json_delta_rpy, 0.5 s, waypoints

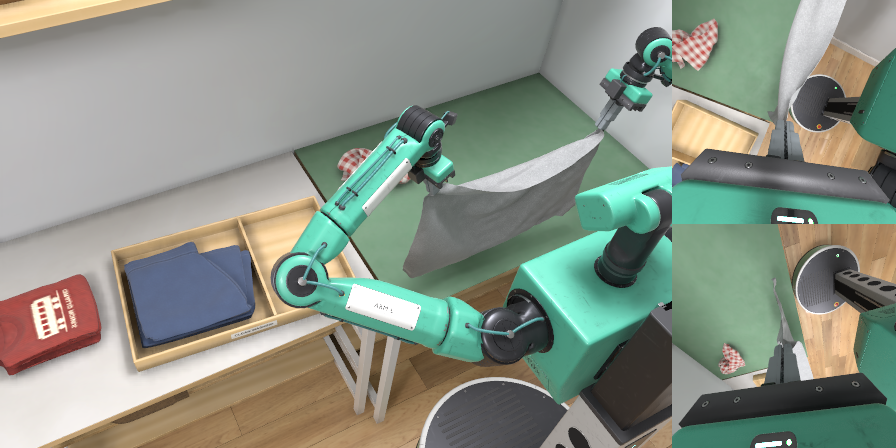R 418 -307 1187, -1 32 -95, -99 11 5, 2. L 412 189 1184, 2 -31 -95, -97 -22 5, 2. Base. Camera -319 820 2166, 57 -30 -76, -45 -89 3

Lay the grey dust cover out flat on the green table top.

{"right": {"position": {"x": -8.5, "y": -6.5, "z": -63.5}, "rotation": {"roll": 0.0, "pitch": 0.1, "yaw": 0.0}, "grip": 0.02}, "left": {"position": {"x": -9.9, "y": 6.3, "z": -62.4}, "rotation": {"roll": 0.1, "pitch": 0.1, "yaw": 0.0}, "grip": 0.01}, "base": {"forward": 0.0, "left": -0.2, "turn_left": 0.0}}
